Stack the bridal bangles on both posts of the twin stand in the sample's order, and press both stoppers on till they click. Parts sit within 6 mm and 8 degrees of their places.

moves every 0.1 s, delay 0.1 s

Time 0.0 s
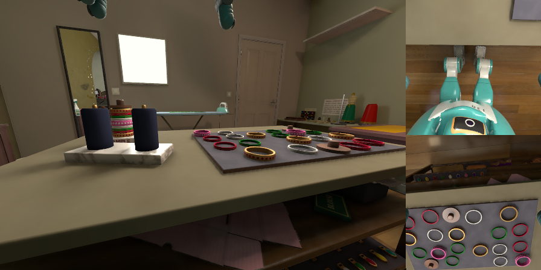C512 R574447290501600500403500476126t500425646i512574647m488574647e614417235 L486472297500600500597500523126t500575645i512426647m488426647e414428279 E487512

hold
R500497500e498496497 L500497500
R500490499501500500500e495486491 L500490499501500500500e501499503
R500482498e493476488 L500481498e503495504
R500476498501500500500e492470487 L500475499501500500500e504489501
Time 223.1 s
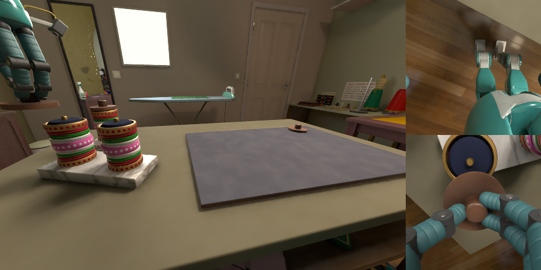C520 R417506311500600500593500464012t500485644i512514646m488515646e492459306 L428476247500600500583500556126t500575645i512426647m488426647e376452205 E466520

R506506522
R507510525
R505511520
R503512511
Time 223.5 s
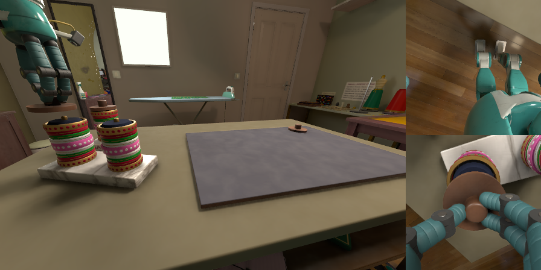C520 R420510320500600500593500464012t500485644i512514646m488515646e493461307 L428476247500600500583500556126t500575645i512426647m488426647e376452205 E466520

R501510503
R500509500
R500507500
hold
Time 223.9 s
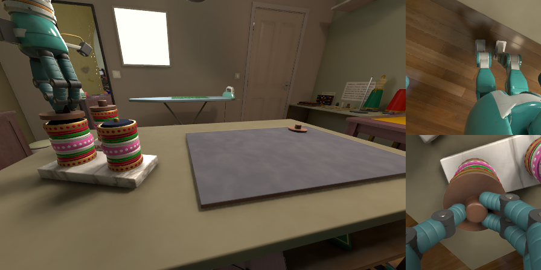C520 R420514321500600500593500464012t500485644i512514646m488515646e494463308 L428476247500600500583500556126t500575645i512426647m488426647e376452205 E466520

R500501500
hold
hold
R500504501
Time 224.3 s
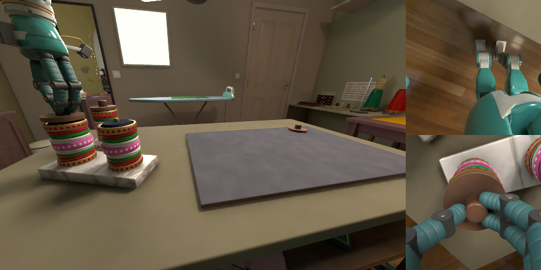C520 R420514321500600500593500464012t500485644i512514646m488515646e494464308 L428476247500600500583500556126t500575645i512426647m488426647e376452205 E466520

R500507501
R500508501
R500510501
R500512501
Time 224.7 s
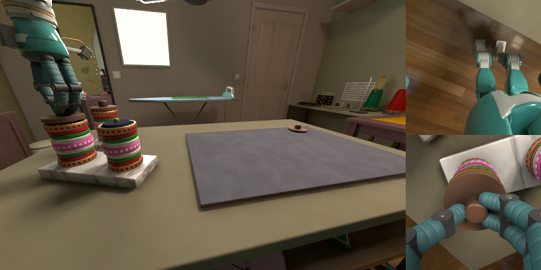C520 R420515321499600500593501464011t500485644i512513645m488514645e494464308 L428476247500600500583500556126t500575645i512426647m488426647e376453205 E466520

R500514501
R500514501500500499500
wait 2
R500508501t500512495i500490497m500491497
R500503501t500508497i500493498m500494498
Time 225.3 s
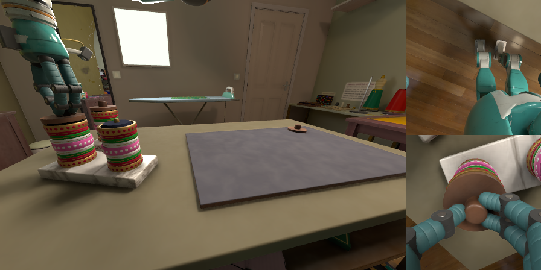C520 R420515321500600500593500464011t500485644i512513645m488514645e493464308 L428476247500600500583500556126t500575645i512426647m488426647e376453205 E466520

R500501501t500506499i500496499m500497499
R500498501t500504500i500497500m500498500
R500496501t500502500i500498500m500499500
R500495500i500498500m500499500
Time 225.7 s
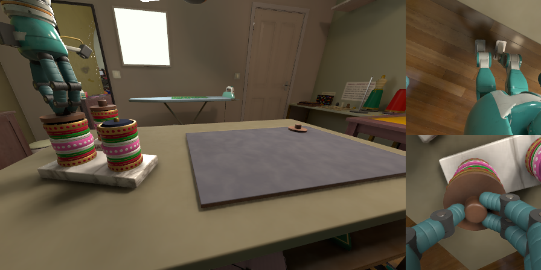C520 R420514321500600500593500464014t500484645i512515646m488516646e494463308 L428476247500600500583500556126t500575645i512426647m488426647e376452205 E466520

R500496500t500501499i500498499m500499500
Ri500499499
Rt500501500m500500501
Rt500501500
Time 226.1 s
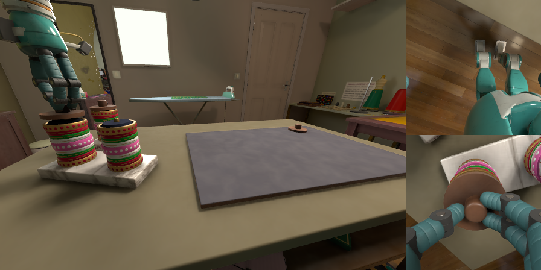C520 R420513321500600500593500464015t500483645i512515646m488516646e494463308 L428476247500600500583500556126t500575645i512426647m488426647e376452205 E466520

Rt500500501i500499500
Rm500500499
R500501500
Rt500500499
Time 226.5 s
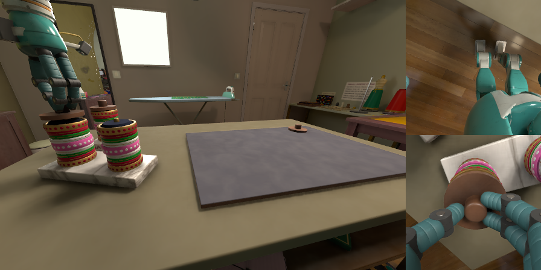C520 R420513321500600500593500464016t500483646i512515646m488516647e494463308 L428476247500600500583500556126t500575645i512426647m488426647e376452205 E466520

Ri500499500
R500501499i500501500
hold
hold
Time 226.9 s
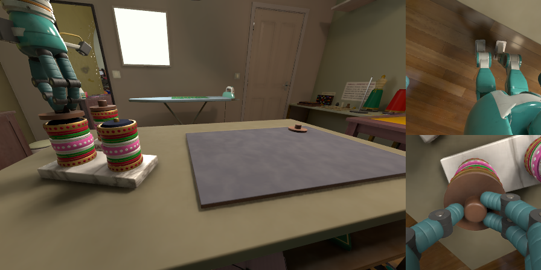C520 R420513321500600500593500464017t500482645i512515647m488517646e494463308 L428476247500600500583500556126t500575645i512426647m488426647e376452205 E466520

Rt500503499i500497499m500498500
R500499501t500507498i500494498m500495499
R500497500t500505499i500495499m500496499
R500495500
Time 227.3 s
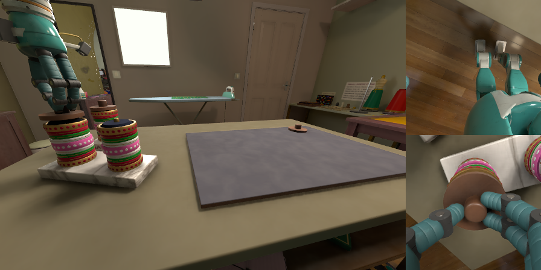C520 R420513321500600500593500464014t500484645i512515646m488516646e494462308 L428476247500600500583500556126t500575645i512426647m488426647e376452205 E466520

R500492500t500504499
R500489499t500505499m500496499
R497488491i500496499
R494489483t500506498i500495498m500495499
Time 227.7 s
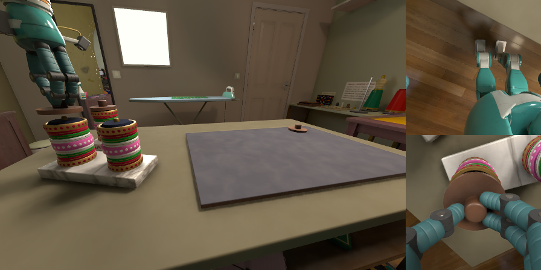C520 R420509320500600500593500464014t500484645i512514647m488516646e493460307 L428476247500600500583500556126t500575645i512426647m488426647e376452205 E466520

R493493478
R493498480i500494498
R496500488
R498500496t500507497m500494498
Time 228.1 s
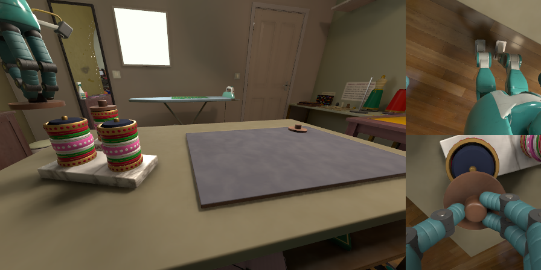C520 R417507312500600500593500464014t500484645i512514646m488516646e491459305 L428476247500600500583500556126t500575645i512426647m488426647e376452205 E466520

R500500500
hold
R501501502
R504503511
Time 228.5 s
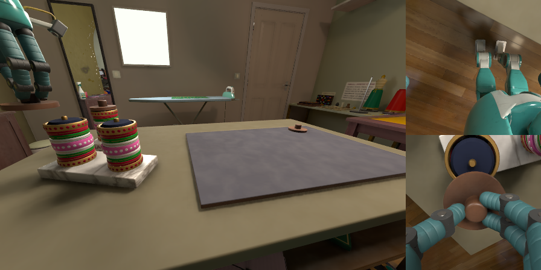C520 R417506312500600500593500464013t500484645i512514646m488516646e491459305 L428476247500600500583500556126t500575645i512426647m488426647e376452205 E466520

R507505520
R508508522
R506510518
R503511510
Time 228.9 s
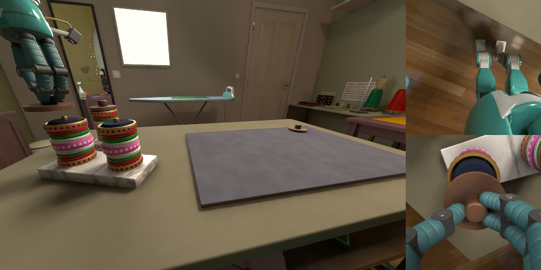C520 R420509319500600500593500464013t500484645i512514646m488516646e493461307 L428476247500600500583500556126t500575645i512426647m488426647e376452205 E466520

R501510503
R500509500
R500507500
R500504500
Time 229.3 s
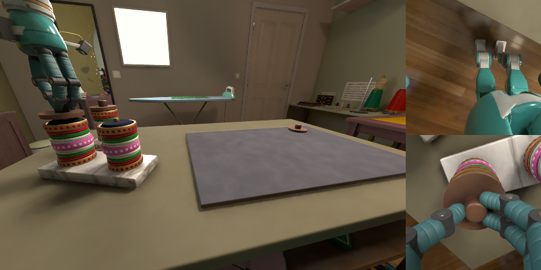C520 R420513321500600500593500464013t500484645i512514646m488516646e494463308 L428476247500600500583500556126t500575645i512426647m488426647e376452205 E466520

hold
hold
R500504500
R500507500
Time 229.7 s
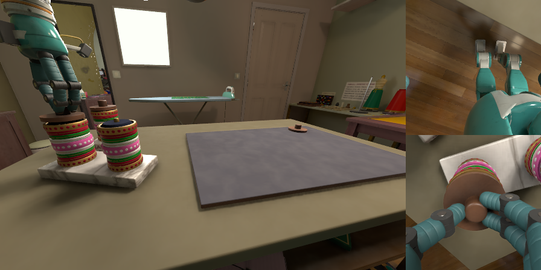C520 R420514321500600500593500464013t500484645i512514646m488516646e494463308 L428476247500600500583500556126t500575645i512426647m488426647e376452205 E466520

R500508500
R500510500t500507498i500494498m500493498
R500511501m500494498
R500513501
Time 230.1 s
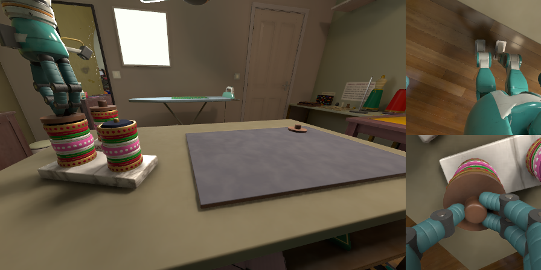C520 R420515321500600500593500464013t500484644i512513646m488515646e494464308 L428476247500600500583500556126t500575645i512426647m488426647e376453205 E466520

hold
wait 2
R500512500
R500513500
hold
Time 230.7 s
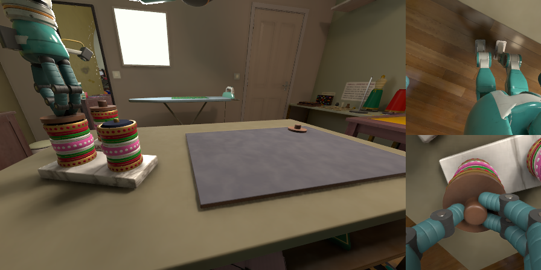C520 R420515321499600500593501464012t500484644i512513645m488515645e494464309 L428476247500600500583500556126t500575645i512426647m488426647e376453205 E466520

hold
R500508501t500505499i500496500m500496500
R500503501t500504499i500497500m500498500
R500501500t500503499i500498500
R500499500t500502500i500498500m500498500
R500497500i500499500m500499500
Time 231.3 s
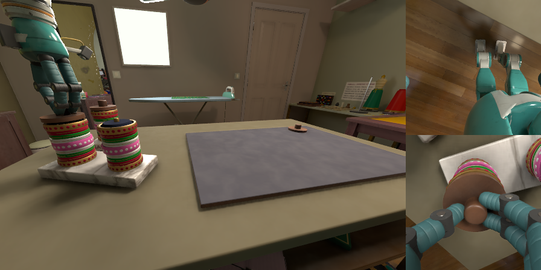C520 R420515321500600500593500464014t500484645i512514646m488516646e494464308 L428476247500600500583500556126t500575645i512426647m488426647e376452205 E466520

R500495500t500502500
R500496500m500499500
hold
Rt500501499i500499500
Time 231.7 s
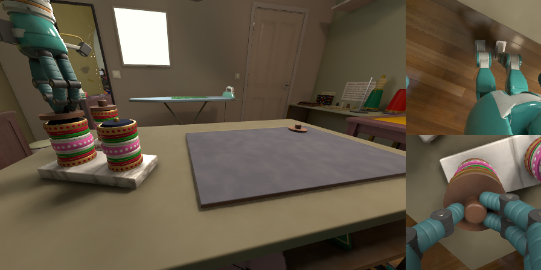C520 R420513321500600500593500464015t500483646i512514646m488516646e494463308 L428476247500600500583500556126t500575645i512426647m488426647e376452205 E466520

hold
Rt500503499i500498499m500498499
R500500500t500506498i500495498m500495498
R500499500t500509497i500493498m500493498
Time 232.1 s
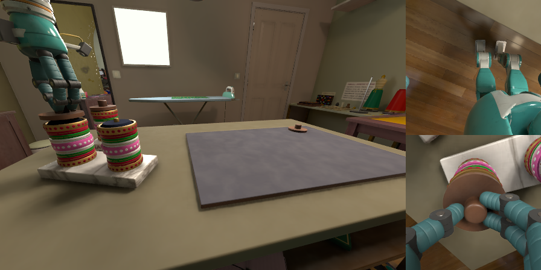C520 R420513321500600500593500464015t500483645i512514646m488516646e494463308 L428476247500600500583500556126t500575645i512426647m488426647e376452205 E466520

R500497500
R500495500i500494498
R500491500
R499487498
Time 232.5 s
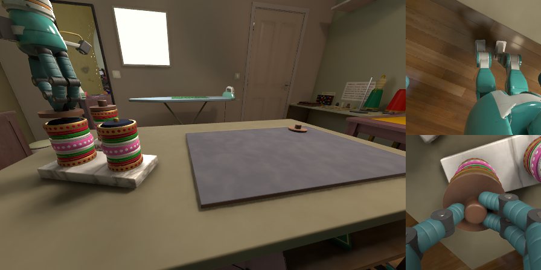C520 R420511321500600500593500464013t500484645i512513646m488515646e494461308 L428476247500600500583500556126t500575645i512426647m488426647e376452205 E466520

R497487491
R494489483
R493494479
R493497479
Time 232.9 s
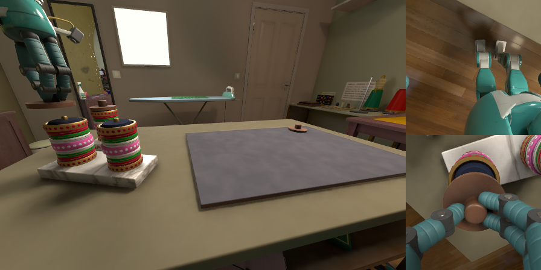C520 R418506316500600500593500464013t500484645i512513646m488515646e492459305 L428476247500600500583500556126t500575645i512426647m488426647e376452205 E466520

R496500487
hold
R500501500
hold
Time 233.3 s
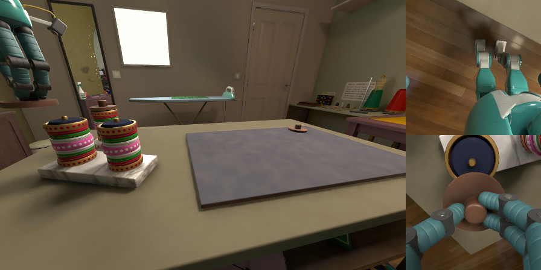C520 R417506312500600500593500464013t500484645i512513646m488515646e491459305 L428476247500600500583500556126t500575645i512426647m488426647e376452205 E466520

R500501502
R504503511
R507507521
R508510523
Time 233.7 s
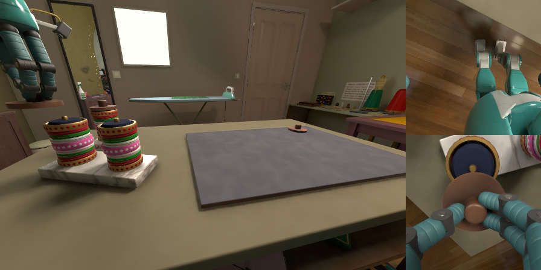C520 R418507316500600500593500464013t500484645i512513646m488515646e492460306 L428476247500600500583500556126t500575645i512426647m488426647e376452205 E466520

R506512518
R504512511
R502511504
R500509500
